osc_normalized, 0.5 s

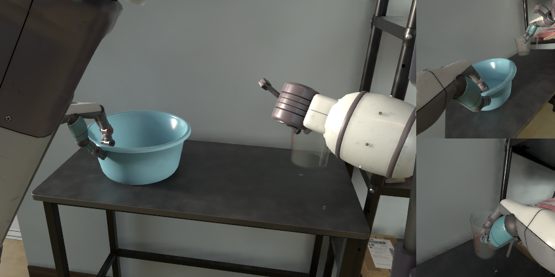R 712 19 126, 60 14 -79, 59 -75 31, 0, tips 22 46 153, 29 64 155, 6 68 154. L 515 503 103, 18 -34 -92, -90 31 -29, 0, tips 21 -45 152, 30 -64 154, 6 -67 154. Camera -250 130 502, 90 14 -41, 16 -99 2

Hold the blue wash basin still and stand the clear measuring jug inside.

[-0.093, 0.316, 0.394, -0.001, 0.001, 0.118, 0.99, 0.000, 0.000, 0.000, 0.000, 0.000, 0.000, 0.000, 0.000, 0.000, 0.002, -0.003, 0.000, 0.000, 0.000, 0.000, 1.00, 0.000, 0.000, 0.000, 0.000, 0.000, 0.000, 0.000, 0.000, 0.000]
